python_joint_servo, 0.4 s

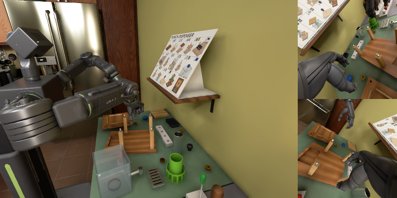R joints 120 62 -114 108 117 -54 -21, 494 -206 217, 0 0 -100, 50 87 0, 56, tips 13 5 105, 20 74 105, 5 73 105, -9 34 55, -18 33 49. L joints 125 46 -116 119 83 -50 48, 495 94 220, 0 0 -100, -87 50 0, 56, tips 13 -5 104, 20 -74 105, 5 -74 105, -8 -34 55, -17 -33 50. Torso joints 661. Base. Camera 391 -818 549, 26 90 -36, 96 -29 -2
right.servo_j([2.102, 1.081, -1.991, 1.890, 2.035, -0.939, -0.369])
right.gripper.move(0.056)
right.move_thumb(0.013, 0.005, 0.105)
right.move_index(0.020, 0.074, 0.105)
right.move_middle(0.005, 0.073, 0.105)
right.move_ring(-0.009, 0.034, 0.055)
right.move_little(-0.018, 0.033, 0.049)
left.servo_j([2.178, 0.796, -2.033, 2.078, 1.452, -0.879, 0.845])
left.gripper.move(0.056)
left.move_thumb(0.013, -0.005, 0.104)
left.move_index(0.020, -0.074, 0.105)
left.move_middle(0.005, -0.074, 0.105)
left.move_ring(-0.008, -0.034, 0.055)
left.move_little(-0.017, -0.033, 0.050)
torso.move(0.661)
base.move(0.000, 0.000, 0.000)

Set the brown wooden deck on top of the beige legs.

right.servo_j([2.095, 1.086, -1.990, 1.880, 2.043, -0.940, -0.389])
right.move_middle(0.005, 0.074, 0.106)
right.move_ring(-0.009, 0.034, 0.056)
right.move_little(-0.018, 0.034, 0.049)
left.servo_j([2.175, 0.777, -2.031, 2.070, 1.452, -0.881, 0.854])
base.move(-0.016, 0.058, 0.002)
